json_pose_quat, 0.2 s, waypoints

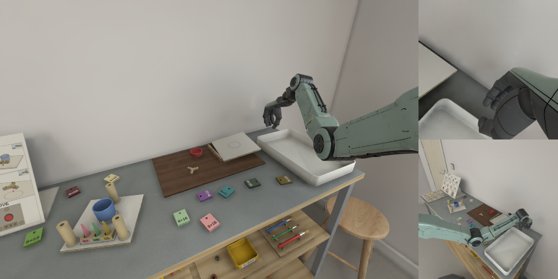R 763 -294 97, 0 1 -100, 100 -3 0, 25, tips 20 38 146, 27 80 148, 6 84 149, -16 86 145. Base. Camera 77 376 500, 81 -36 -46, -43 -90 -5
{"arm": {"position": [0.763, -0.294, 0.097], "rotation": [0.003, -0.719, -0.695, -0.001], "gripper": 0.025, "thumb": [0.020, 0.038, 0.146], "index": [0.027, 0.080, 0.148], "middle": [0.006, 0.084, 0.149], "ring": [-0.016, 0.086, 0.145]}, "base": [0.000, 0.000, 0.000]}

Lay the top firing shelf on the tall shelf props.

{"arm": {"position": [0.764, -0.295, 0.093], "rotation": [-0.001, -0.719, -0.695, 0.000], "gripper": 0.039, "thumb": [0.020, 0.027, 0.149], "index": [0.027, 0.085, 0.150], "middle": [0.006, 0.086, 0.150]}}
